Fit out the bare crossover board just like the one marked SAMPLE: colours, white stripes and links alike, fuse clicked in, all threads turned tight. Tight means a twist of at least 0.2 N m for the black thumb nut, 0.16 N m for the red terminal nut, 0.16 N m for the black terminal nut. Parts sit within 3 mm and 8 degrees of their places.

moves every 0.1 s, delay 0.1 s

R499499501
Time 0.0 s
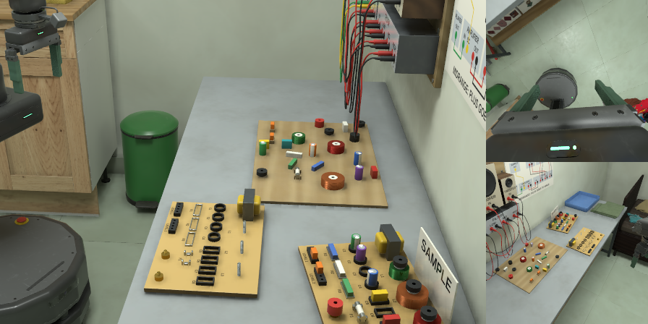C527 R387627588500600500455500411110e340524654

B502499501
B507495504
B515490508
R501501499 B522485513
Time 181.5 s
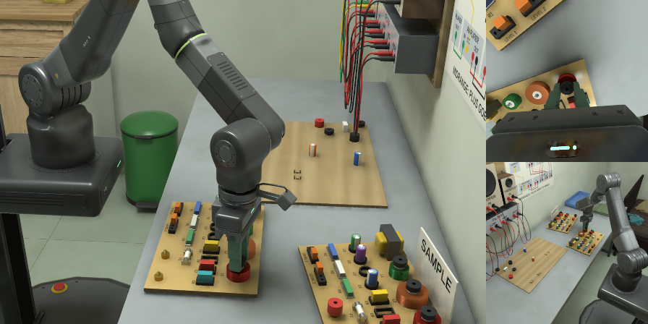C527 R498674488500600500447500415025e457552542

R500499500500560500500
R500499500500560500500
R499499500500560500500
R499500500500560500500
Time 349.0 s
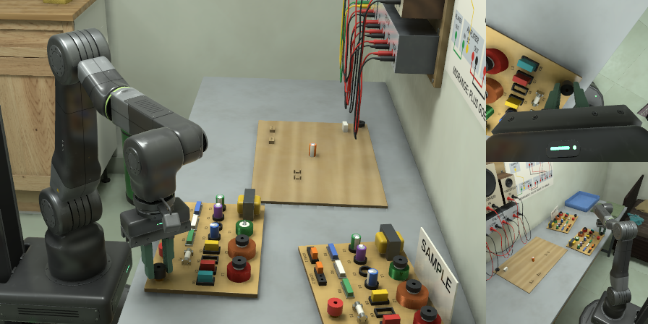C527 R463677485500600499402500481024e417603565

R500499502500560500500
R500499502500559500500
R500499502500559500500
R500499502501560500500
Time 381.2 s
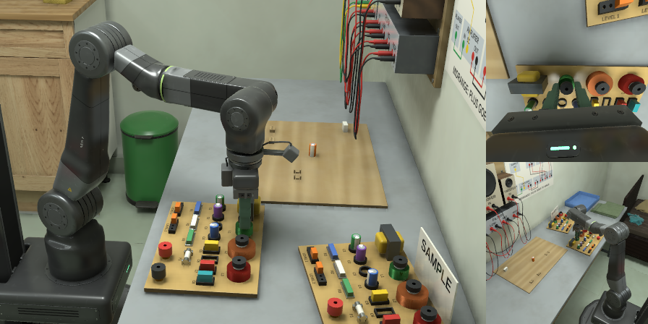C527 R501674523500600500535500406031e426603576

R500500501500441500500
R500499501500441500500
R499499501500440500500
R499499500500440500500
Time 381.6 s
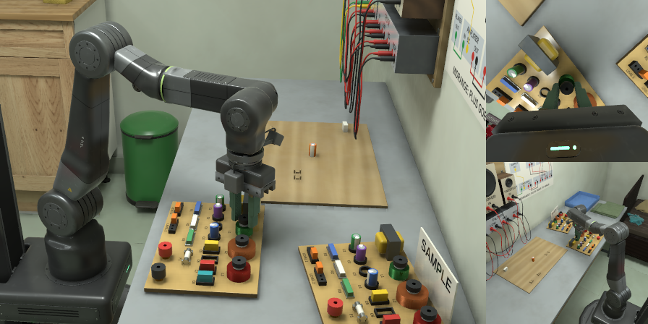C527 R501674523500600500590500457031e426603576

R499499500500440499500
R500500500500440499500
R499499501500442500500
R499499501500453500500
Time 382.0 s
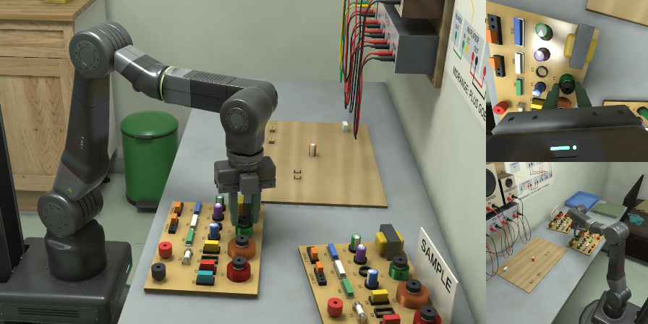C527 R501674523500600501590500543031e426603576

R499499501500466500490
R500500500500481500500
hold
hold
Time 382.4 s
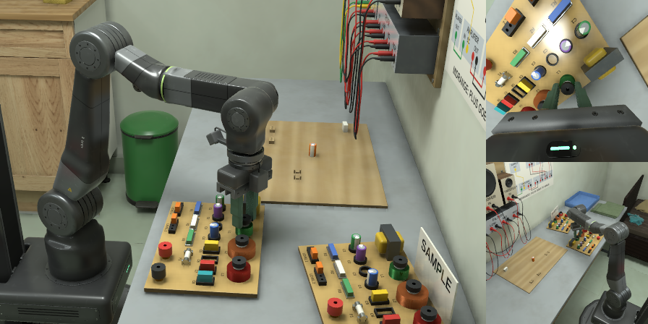C527 R501674523499600501564500577029e427603576

R499499501
hold
R498499500499502499500
R498499500499513500500
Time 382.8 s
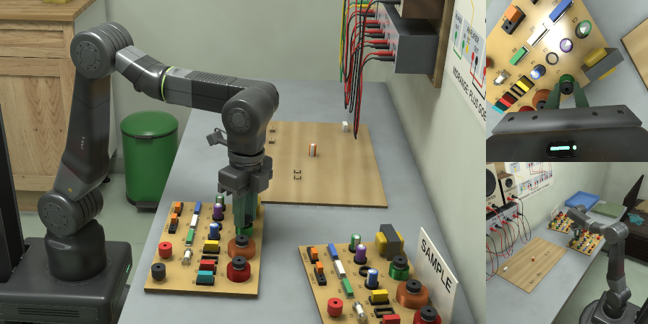C527 R501674523500600500565500576025e426603576

R498499500500526500500
R498499500500541500500
R498499500500553500500
R499499500500559500500
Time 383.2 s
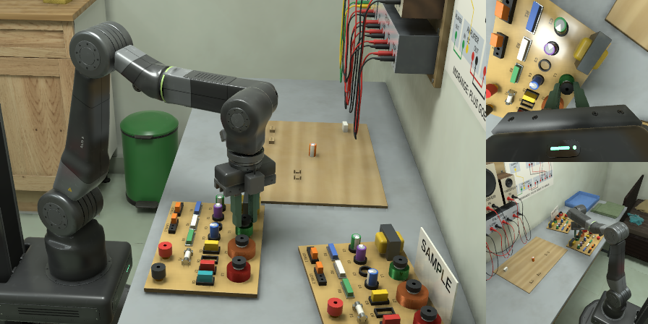C527 R501674523500600500598500520025e426603576

R499499501500561500500
R499499501500561500500
R499499500500560500500
R499499500500560500500
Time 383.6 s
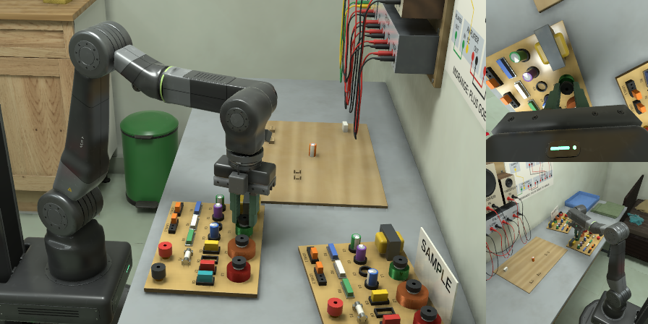C527 R501674523500600500583500445025e426603576

R499499500500560500500
R499499500500559500500
R499499500500559500500
R500499500500560500500
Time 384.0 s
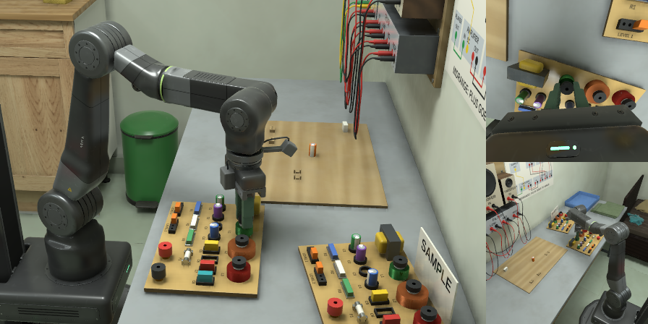C527 R501674523500600500499500400025e426603576

R500499500500560500500
R500499500500560500500
R500499500500560500500
R499499499500560500500
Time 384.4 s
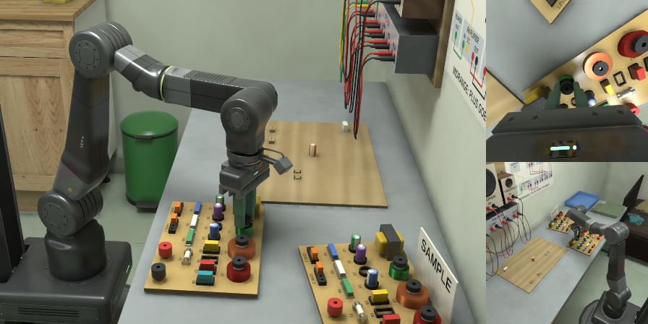C527 R501675523500600500429500429025e426603576

R499499499500560500500
R499499499500560500500
R499499499500560500500
R499499499500560500500
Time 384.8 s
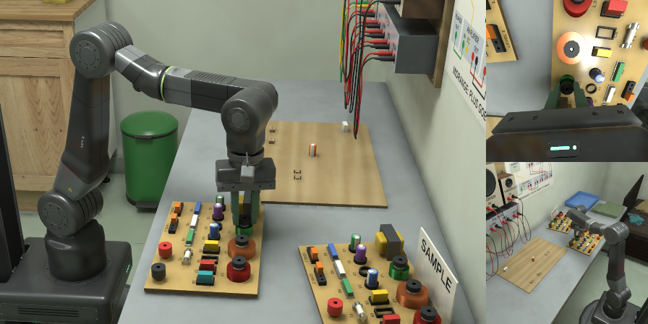C527 R501675523500600500401500510025e426603576

R499499499499560500500
R499499499499560500500
R498499499500560500500
R498499499500560500500
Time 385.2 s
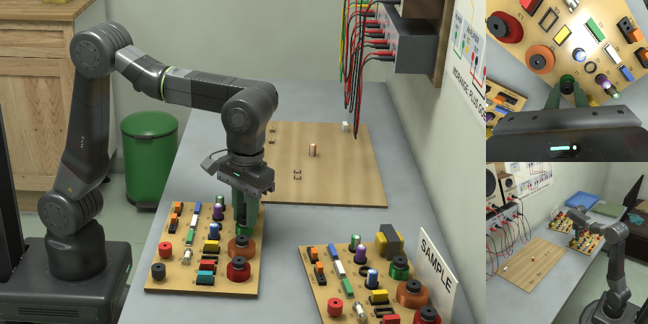C527 R501675523500600500445500584025e426603576

R498499499500558500500
R498499500500547501500
R498499500500534501510
R498499500500519500506
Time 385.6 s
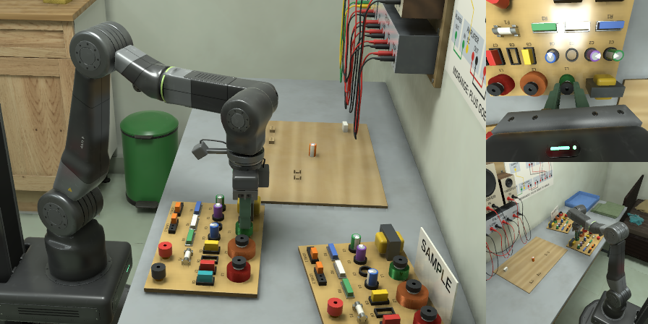C527 R501675523500600500515500599025e426603576

hold
hold
hold
hold
hold
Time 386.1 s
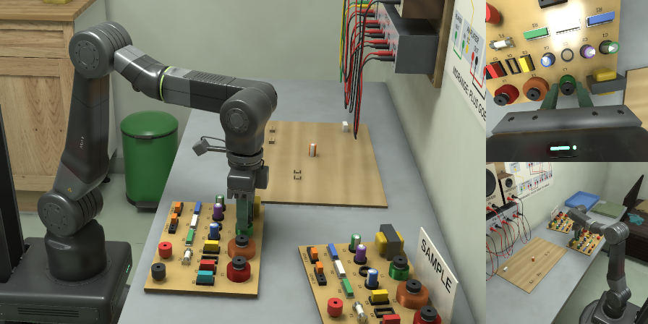C527 R501675523500600500518500598034e426603576

hold
hold
hold
R499499500500488500500
R499499500500474500500
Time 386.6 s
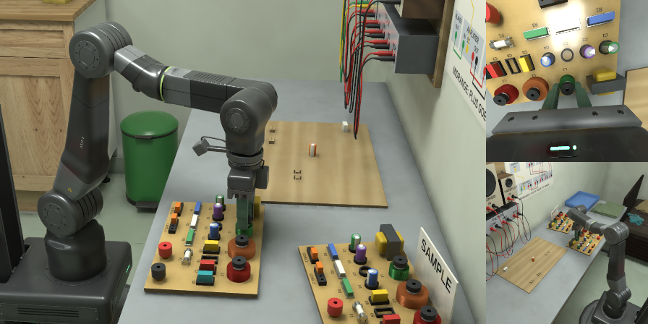C527 R501674523500600500511499599031e426603576

R500500501500458500500
R500500501499447500500
R499499500499442500500
R499498500500440500500
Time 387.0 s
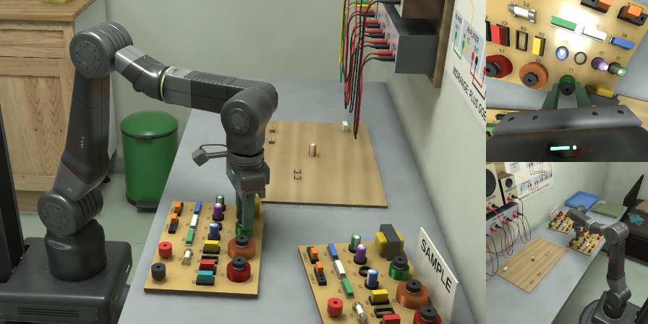C527 R501675523500600500443500582031e426603576

R499499500500440500500
R499500501500440500500
R499499501500440500500
R500499501500440500500
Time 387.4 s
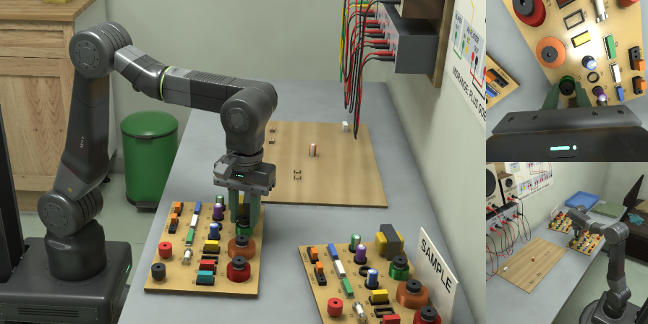C527 R501675523500600500402500518031e426603576

R500499500500440500500
R499499500500440500500
R499499500500441500500
R499499501500441500500
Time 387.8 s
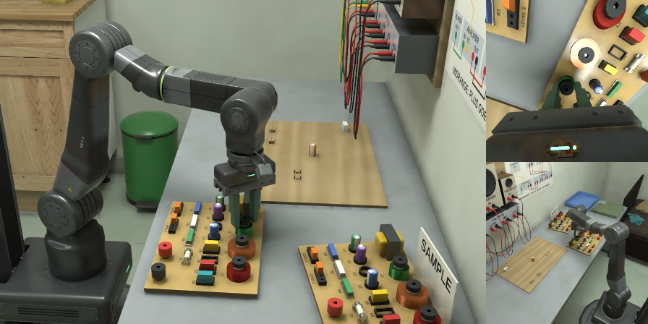C527 R501674523500600500424500435031e426603576

R500500501500440500500
R500500501500440500500
R499499501500440500500
R499499501500440500500
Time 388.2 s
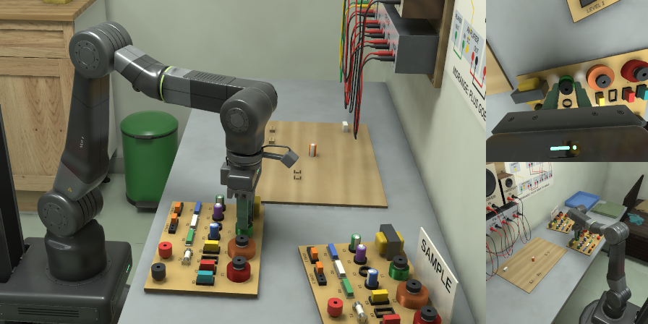C527 R501674523500600500502500400031e426603576

R499499500499440500500
R500499500499441500500
R499499501500441500500
R499499501500440500500
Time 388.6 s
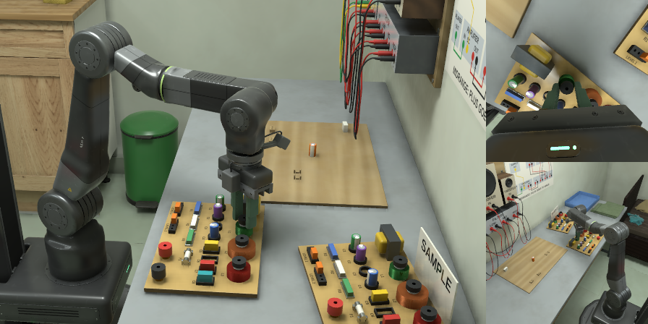C527 R501674523500600500579500438031e426603576

R499499500500440500500
R500499500500440500500
R500500500500440500500
R499499501500442499500
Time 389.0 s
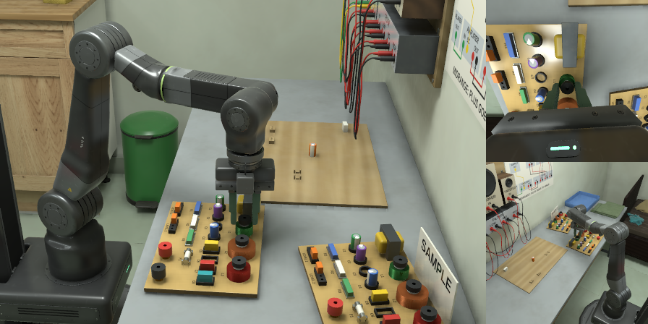C527 R501674523500600500594500533031e426603576

R499499501500453499500
R499499500500466500490
R500500500500481500500
hold
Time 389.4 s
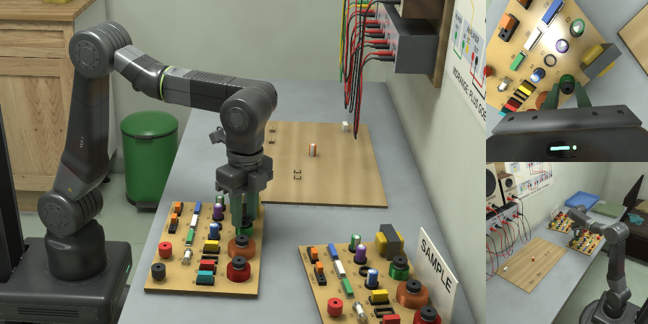C527 R501674523500600500566500575031e426603576

R499499501
hold
hold
R498499500500502500500
R498499500500513500500
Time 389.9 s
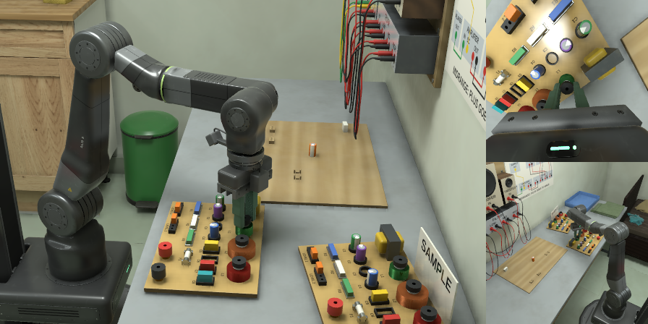C527 R501674523500600500566500575025e426603576

R498499500500526500500
R498499500500542500500
R498499500500554500500
R499499501500559500500
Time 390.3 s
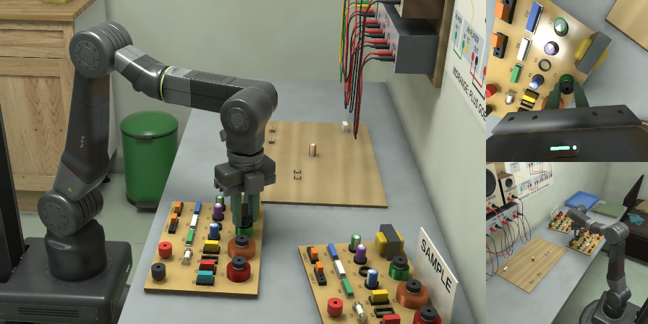C527 R501674523500600500595500530025e426603576

R499499501500560500500
R499499501500561500500
R499499500500560500500
R499499500500560500500
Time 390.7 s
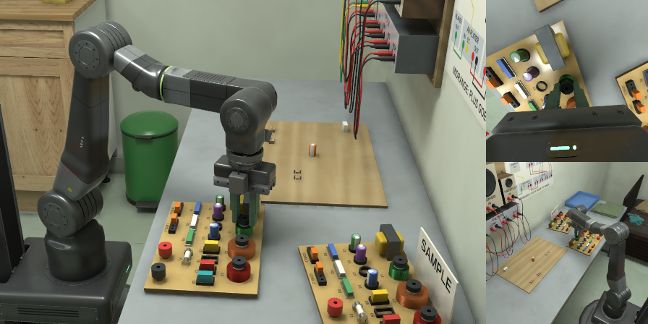C527 R501674523500600500583500445025e426603576

R499499500501560500500
R499499500500560500500
R499499500500560500500
R500499500500560500500
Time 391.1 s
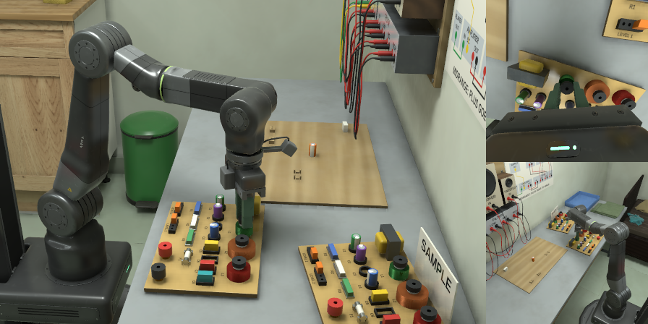C527 R501674523500600500510500400025e426603576

R500499500500560500500
R500499500500560500500
R500499500500559500500
R499499499500559500500
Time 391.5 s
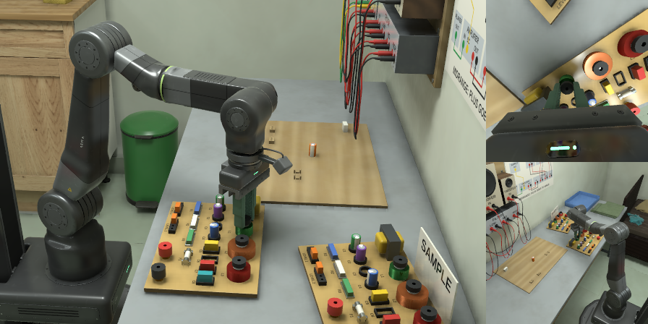C527 R501674523500600500429500429025e426603576

R499499499500560500500
R499499499500560500500
R499499499500560500500
R499499499500560500500
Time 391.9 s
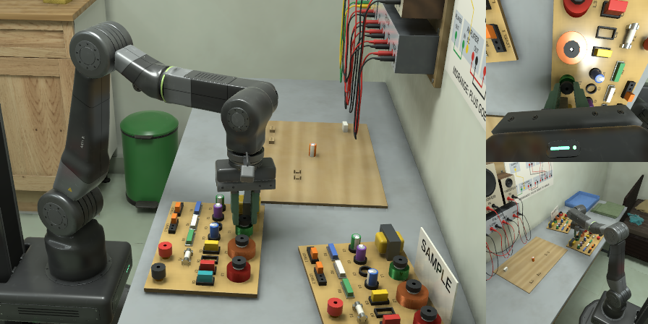C527 R501674523500600500401500510025e426603576

R499499499500560500500
R499499499499560500500
R498500499499560500500
R498500499500560500500
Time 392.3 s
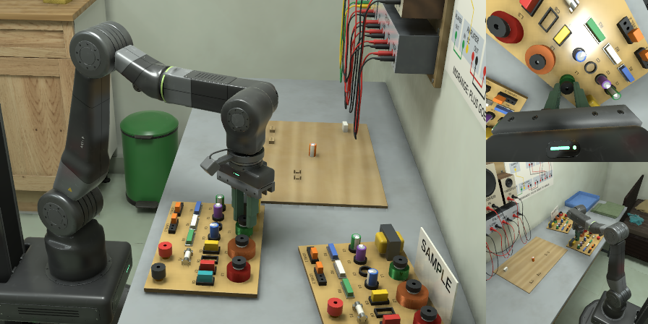C527 R501675523500600500455500589025e426603576

R498500499500558500500
R498500500500548501500
R498500500500534501510
R498500500500518501506
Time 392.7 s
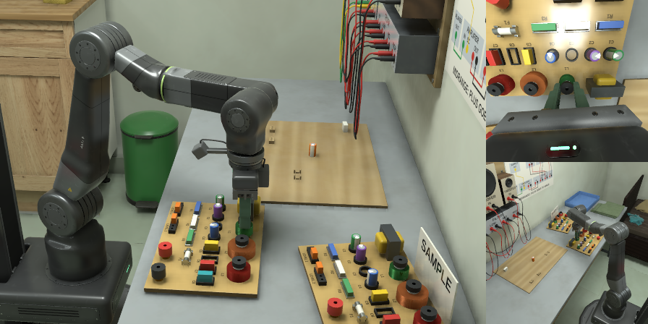C527 R501675523500600500512500599025e426603576

R498500500500507500500
hold
hold
R499499500
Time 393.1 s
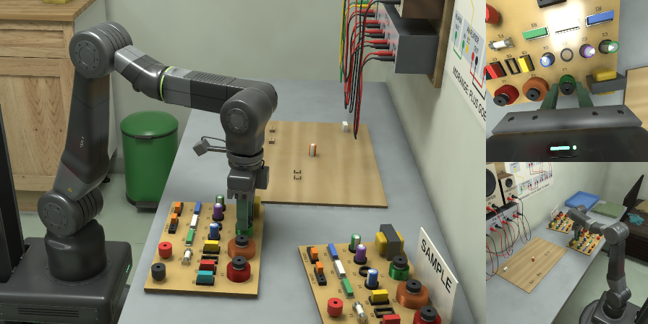C527 R501675523500600500518500598031e426603576

hold
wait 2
R499499501500487500500
R499499501500473500500
R500499501500459500500
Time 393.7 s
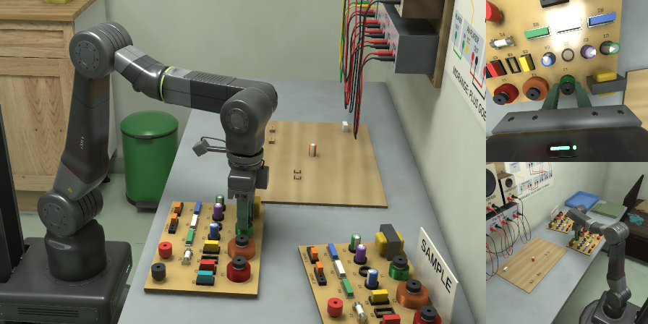C527 R501675523500600500505500600031e426603576

R500500500500448500500
R499500500500443500500
R499499500500442500500
R499499501500441499500
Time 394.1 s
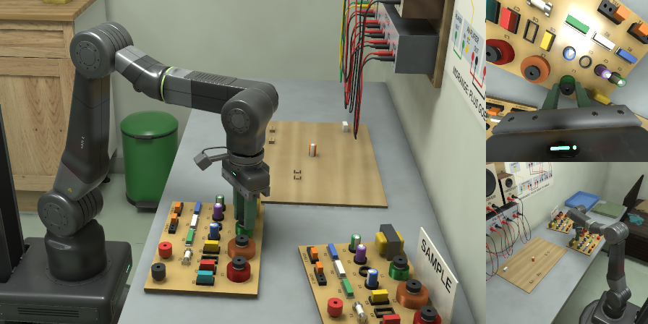C527 R501675523499600500427499569031e426603576

R500499501500441499500
R499499501500441500500
R499500500500441500500
R499500500500442500500
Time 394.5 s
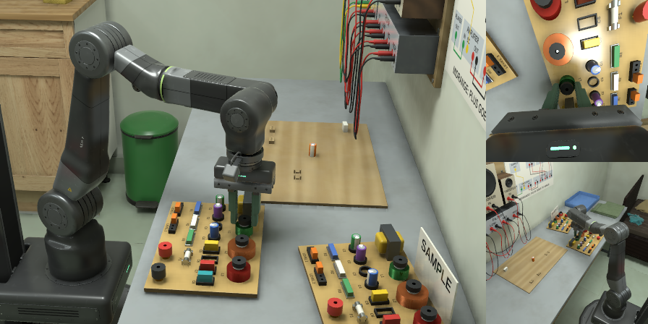C527 R501675523500600500401500488031e426603576

R500499501500442500500
R500499501500441500500
R499499500500441500500
R499499500500442500500
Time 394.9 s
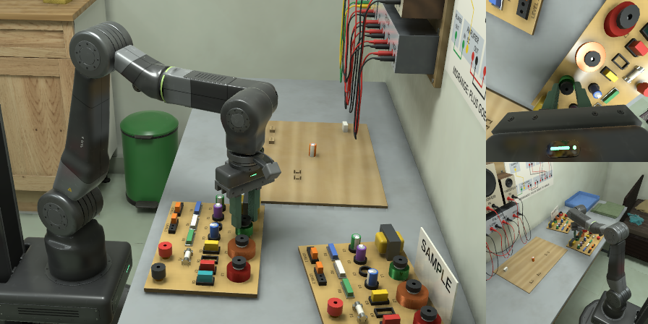C527 R501675523500600500436500423031e426603576

R499499501500442500500
R500500501500441500500
R500500501500441499500
R499499500500441499500
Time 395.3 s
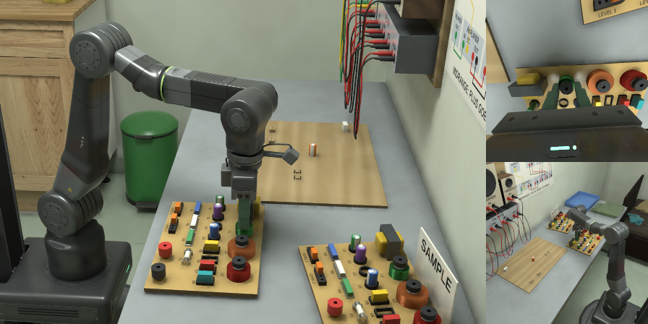C527 R501675523500600500518500402031e426603576

R499499500499441500500
R499499501499442500500
R499500501500442500500
R499499500500441500500
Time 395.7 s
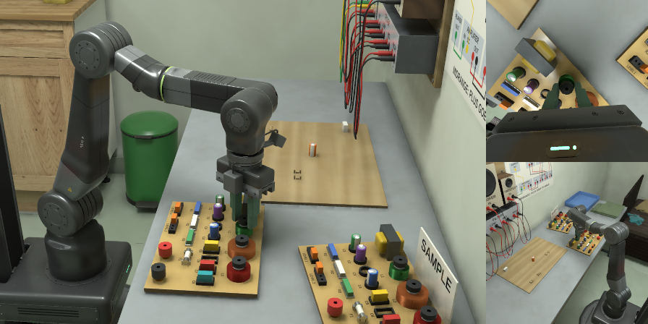C527 R501675523500600500587500450031e426603576

R500499500500443500500
R500499501500453500500
R499500501500466500487
R499499501500482500500
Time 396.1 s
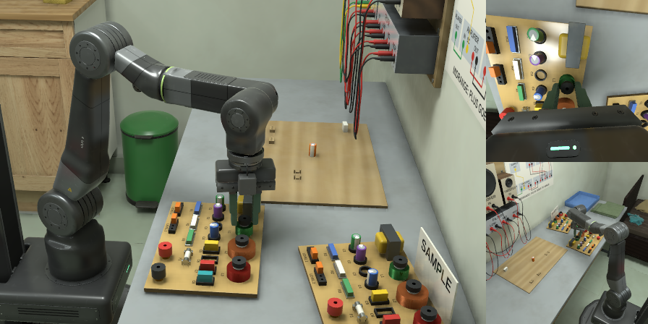C527 R501675523500600500596500528031e426603576

hold
hold
R499500500
hold
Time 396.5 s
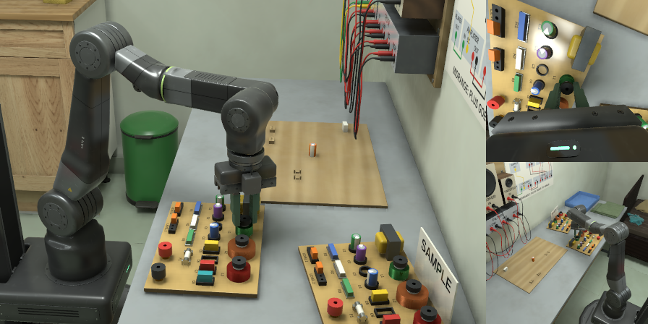C527 R501674523500600500595500533024e426603576

R499500500500503500500
R499500500500516500500
R499500500500532500500
R499500500500546500500
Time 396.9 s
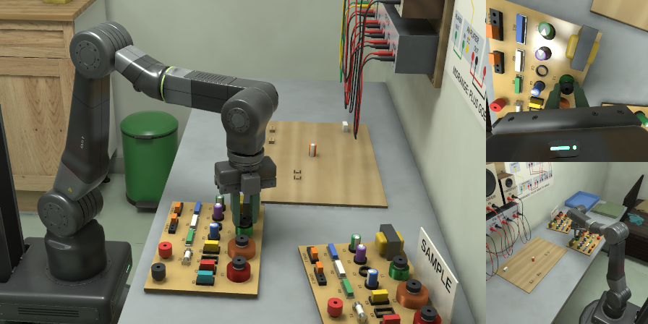C527 R501674523500600500599500517024e426603576

R499500500500555500500
R499500500500559500500
R499500500500560500500
R499500500499560500500
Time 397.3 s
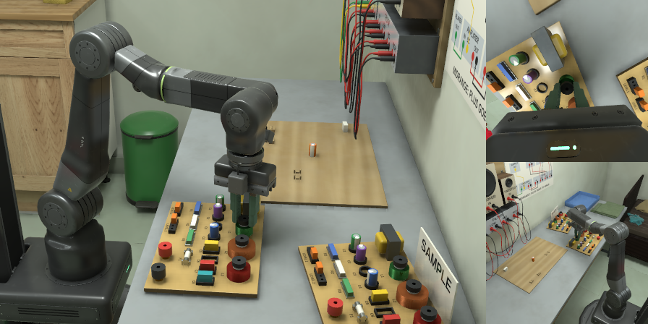C527 R501675523500600501580500440024e426603576

R499500500499560500500
R499500500500561500500
R499500500500561500500
R499500500500560500500
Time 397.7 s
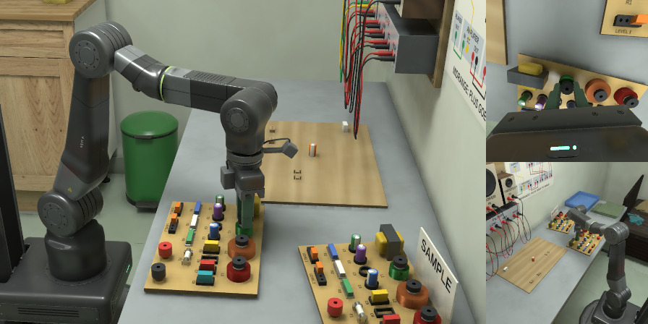C527 R501675523500600500503500400024e426603576

R499500500500560500500
R499500500500560500500
R499500500500560500500
R499500500500560500500
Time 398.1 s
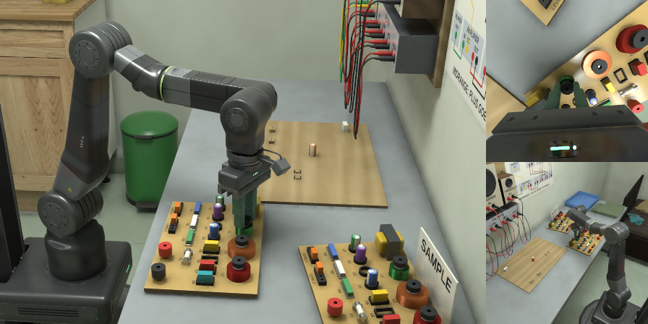C527 R501675523500600500424500434024e426603576

R499500500500561500500
R499500500500561500500
R499500500500561500500
R499500500500561500500
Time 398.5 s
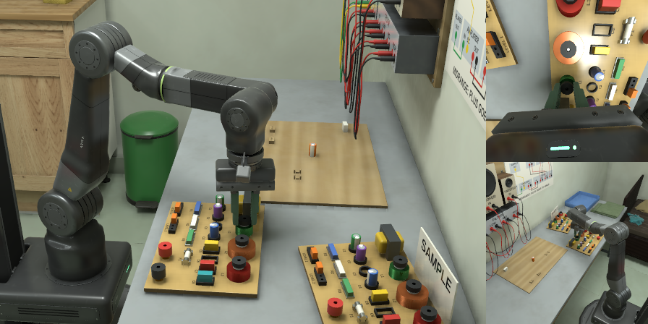C527 R501675523500600500402500517025e426603576

R499500500500560500500
R499500500500553500500
R499500500500542500508
R500500501500524500500
